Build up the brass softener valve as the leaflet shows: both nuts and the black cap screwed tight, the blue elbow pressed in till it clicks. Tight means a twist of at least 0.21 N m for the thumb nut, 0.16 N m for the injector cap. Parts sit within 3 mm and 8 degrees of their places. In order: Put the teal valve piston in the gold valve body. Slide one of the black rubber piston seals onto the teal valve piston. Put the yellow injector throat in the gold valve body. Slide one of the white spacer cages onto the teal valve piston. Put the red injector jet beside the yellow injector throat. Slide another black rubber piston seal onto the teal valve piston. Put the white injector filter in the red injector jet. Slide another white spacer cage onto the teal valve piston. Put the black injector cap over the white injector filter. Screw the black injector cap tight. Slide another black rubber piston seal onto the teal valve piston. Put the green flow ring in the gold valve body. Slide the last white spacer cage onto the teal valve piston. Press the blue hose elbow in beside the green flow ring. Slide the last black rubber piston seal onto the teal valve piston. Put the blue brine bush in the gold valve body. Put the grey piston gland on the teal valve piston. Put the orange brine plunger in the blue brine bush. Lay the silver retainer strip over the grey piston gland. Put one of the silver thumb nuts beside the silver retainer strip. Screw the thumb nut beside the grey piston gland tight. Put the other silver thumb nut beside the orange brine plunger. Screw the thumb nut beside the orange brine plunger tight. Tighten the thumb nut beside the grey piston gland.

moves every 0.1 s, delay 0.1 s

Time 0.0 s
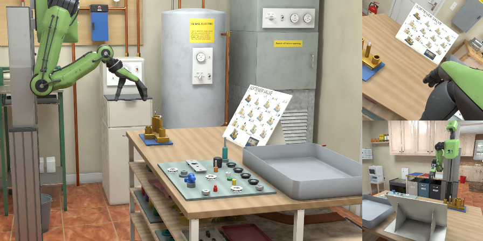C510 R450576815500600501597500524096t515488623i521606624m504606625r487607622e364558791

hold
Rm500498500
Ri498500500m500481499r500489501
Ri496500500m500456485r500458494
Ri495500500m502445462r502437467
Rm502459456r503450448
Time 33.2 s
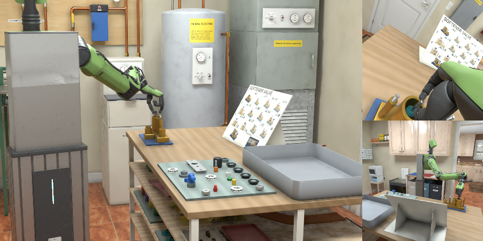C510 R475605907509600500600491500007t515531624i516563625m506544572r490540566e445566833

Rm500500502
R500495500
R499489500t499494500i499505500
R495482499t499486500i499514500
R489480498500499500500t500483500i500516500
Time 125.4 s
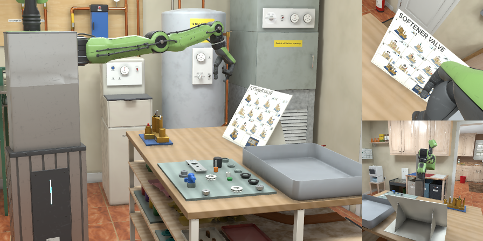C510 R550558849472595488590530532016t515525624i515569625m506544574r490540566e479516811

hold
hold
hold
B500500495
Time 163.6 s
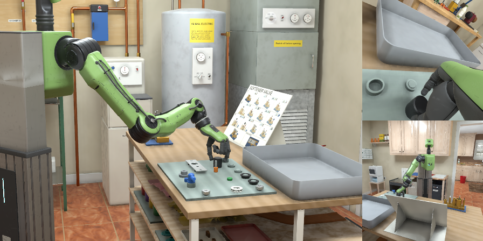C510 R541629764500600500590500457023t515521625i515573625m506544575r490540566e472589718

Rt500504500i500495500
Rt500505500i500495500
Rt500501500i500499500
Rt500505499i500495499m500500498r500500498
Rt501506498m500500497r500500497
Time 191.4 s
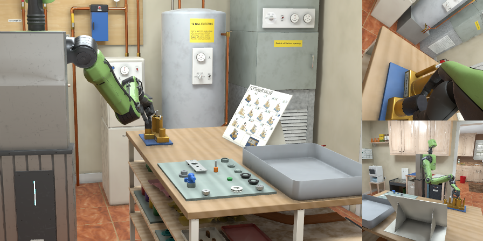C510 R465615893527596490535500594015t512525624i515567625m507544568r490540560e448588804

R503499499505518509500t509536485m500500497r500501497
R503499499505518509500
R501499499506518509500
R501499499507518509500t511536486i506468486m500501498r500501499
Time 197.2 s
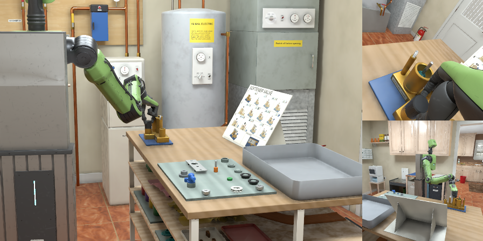C510 R465615892498600503577500563018t508524624i515569625m507545563r490543556e450587803

Rt503492500i500507500m500499503r500499502
R501500499t505493500i500508500m500499507r500499505
Rt504496500i500504500m500498507r500497506
R500500500t503500500m499500506r500498506
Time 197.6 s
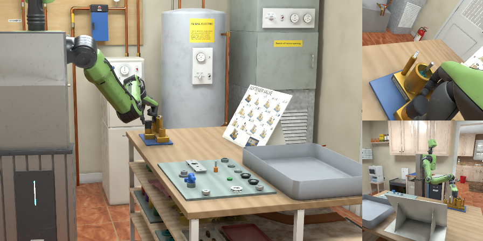C510 R465615892498600503577500563028t513517624i515577625m507543569r490541560e450587803

Rm499500505r500499505
R499500500497493497500i500499500
R499500501492482492500t501501500m500500502
R498500501489474488500r500500501
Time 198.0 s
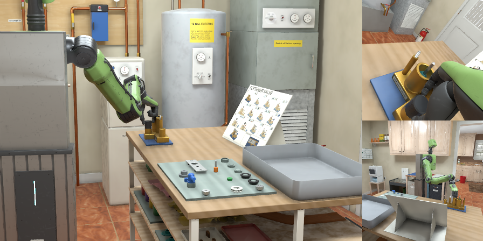C510 R465615892504600497569499572027t514518624i515576625m506543574r490540565e450587804

R497500501489470486500
R496500501491470485500
R496500500493470484500
R497501500496477487500
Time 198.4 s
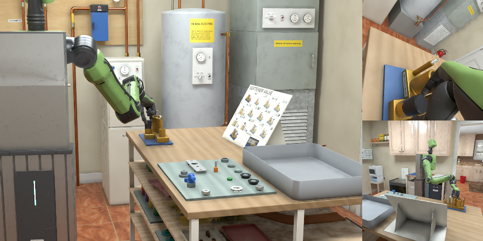C510 R465615892526596490537500593026t515518624i515576625m506543574r490540566e449587804

R498500500498489494500
Rt500504500i500496500
R499500500500500500500
Ri500496500
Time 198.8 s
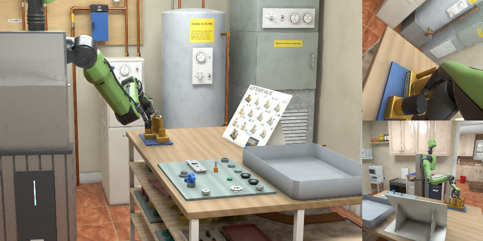C510 R465615892535593492522500598022t515521624i515573625m506543574r490540566e449589802

R499500500t500503500i500496500
R500500500i500496500
Rt500503500i500496500
Ri500496500
Rt501504500i501495499
Rt502518496i503482495m500500498r500501498
Rt503530490i505470488m500500497r500500497
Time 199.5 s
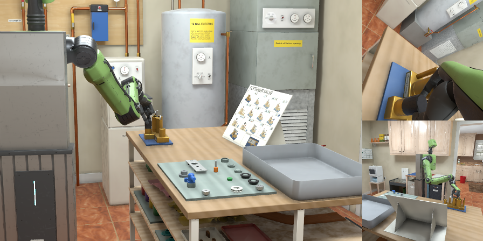C510 R465615892535593492522500598016t515524624i516568625m506543573r490540565e449589802

R500500500501504502500t504534487i505467486m500500497r500500497
R500500500502511506500t503534487i502466485m500500497r500500497
R499500501503515509500m500500497r500500497
R501499501503517510500t506533487m500500497r500500497
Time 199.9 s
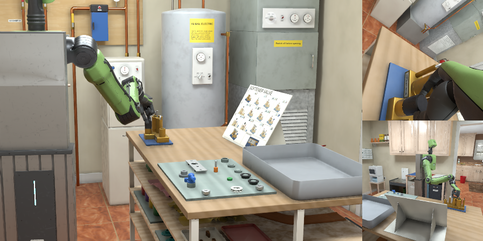C510 R464615893527596491534499594015t510525624i516567625m506543569r490540561e448588803

R503498499504518510500t510534487i505468486m500500497r500500497
R504498498505519509500t513535486m500500497r500501497
R504498498505519509500
R504499498506519509500t516535486m500500497r500501498
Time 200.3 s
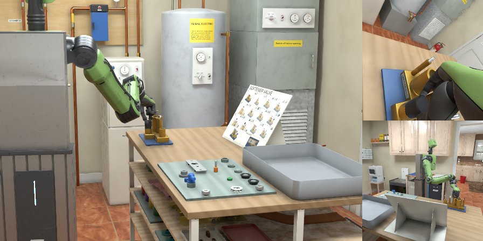C510 R465615893511599492558500582014t506526623i516566625m506543566r490541558e449587805

R502499498507519508500
R502499498508518508500t518534486m500501498r500501499
R500499499506514506500
R499499499503508503500
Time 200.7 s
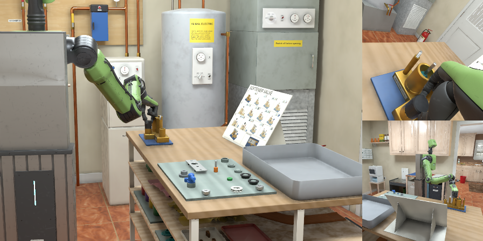C510 R466615892499600501576500565012t507528623i516566625m506544563r490542556e450587803

Rt519532487r500501499
hold
R497499502501500500500t519532487m500501500
Rt520532487i505469487
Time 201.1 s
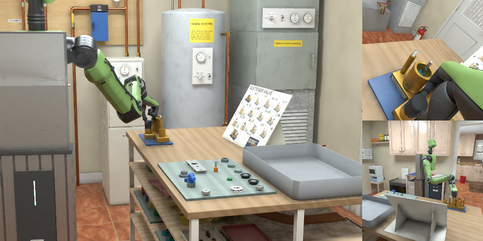C510 R466615892499600502577500564012t507528623i516566625m506545563r490543555e450587803

hold
Rt511517496i502484495
Rt499500500i499500500m500499500
R497499503t499499500i499501500
Rt501498500i500502500
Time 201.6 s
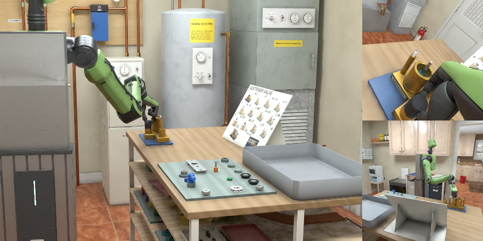C510 R465615892499600502577500564014t505527623i515568625m506545563r490543555e450587803

R499499501t503497500i500502500
R500499500t505491501i500507500m500500503r500499503
Rt508489501i500510500m500500506r500498506
Rt507492501i500507500m500500506r500497507
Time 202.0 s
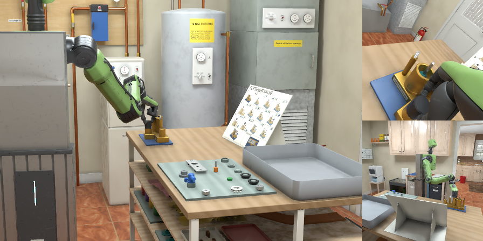C510 R465615893498600503577499564024t508520623i515573625m506544565r490542557e450587804

Rt505498501i500502500m500500506r500498506
Rm500499505r500499504
R500498500500501500500m500499504r500500503
R500493500t501501500
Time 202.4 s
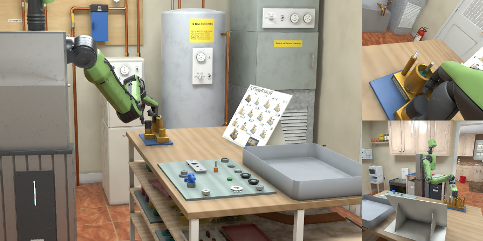C510 R465615892498600503577500564030t514516624i515578625m506543572r490540564e450587804

R500487500500502500500
R501482499500502500500
R505482499500503499500t500497500i500503500
R510488500499504499500
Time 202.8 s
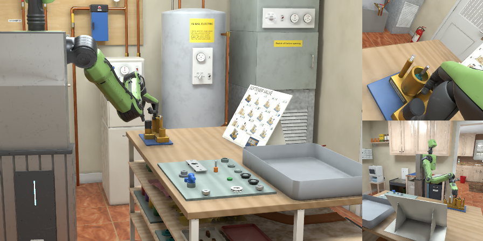C510 R466609892499600503579499561029t515516624i515578625m506543574r490540566e451585805

R511494500
hold
R501499500
hold
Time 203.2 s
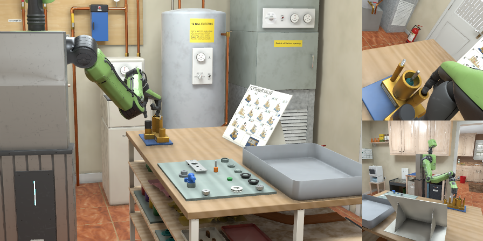C510 R469607892500600502581499559033t514514624i515580625m506543574r490540566e452584806

hold
R500500499 B500500498
B500500492
B500500482
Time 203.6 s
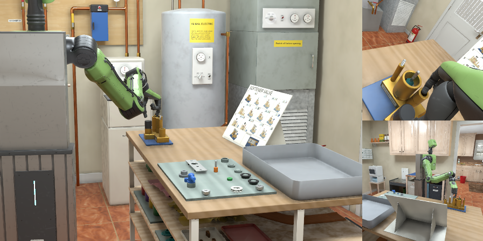C510 R469607892500600502581499559033t514513624i515580625m506543574r490540566e453584805

B500500471
R501500499 B500500461
R501500499500501500500 B500500452
R501500500 B500500444
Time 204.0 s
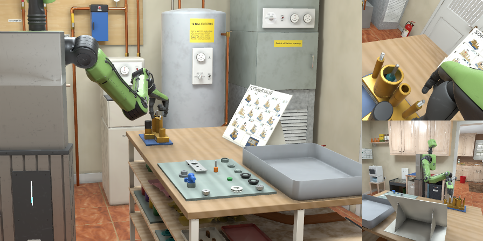C510 R484607882500600502586499551033t514513624i515580625m506543574r490540566e460584796

B500500438
R500499500 B500500432
R500499499 B500500427
B500500422
